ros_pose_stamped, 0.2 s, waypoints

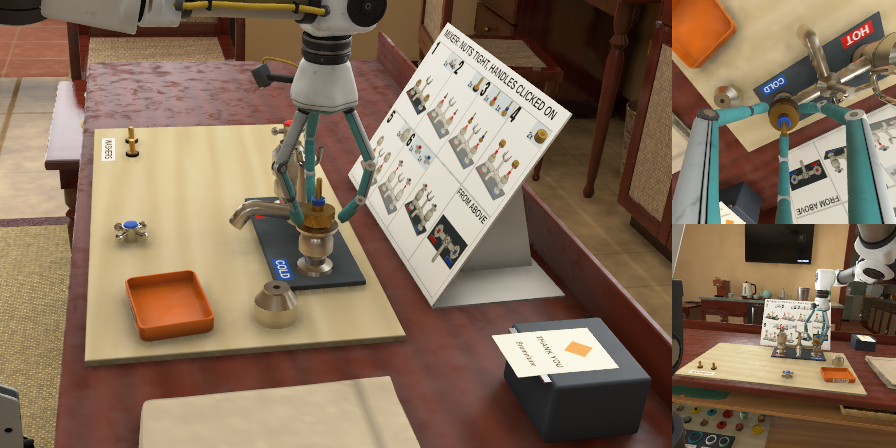R 647 -379 107, 0 0 -100, 91 42 0, 53, tips 0 -33 200, 28 16 199, -29 17 199. Base. Camera 298 -1375 626, 31 83 -45, 94 -33 6
pose: {position: {x: 0.6472, y: -0.3791, z: 0.1068}, orientation: {x: 0.538, y: 0.843, z: -0.001, w: 0.000}}
gripper: {position: 0.0530}
thumb: {thumb_x: 0.0000, thumb_y: -0.0333, thumb_z: 0.1996}
index: {index_x: 0.0276, index_y: 0.0162, index_z: 0.1990}
middle: {middle_x: -0.0289, middle_y: 0.0168, middle_z: 0.1993}
base: {forward: 0.0000, left: 0.0000, turn_left: 0.000}

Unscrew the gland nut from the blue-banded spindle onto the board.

pose: {position: {x: 0.6473, y: -0.3787, z: 0.1065}, orientation: {x: 0.538, y: 0.843, z: -0.002, w: 0.001}}
gripper: {position: 0.0464}
thumb: {thumb_x: 0.0000, thumb_y: -0.0283, thumb_z: 0.1996}
index: {index_x: 0.0246, index_y: 0.0142, index_z: 0.2000}
middle: {middle_x: -0.0249, middle_y: 0.0148, middle_z: 0.1993}
base: {forward: -0.0002, left: 0.0000, turn_left: 0.000}
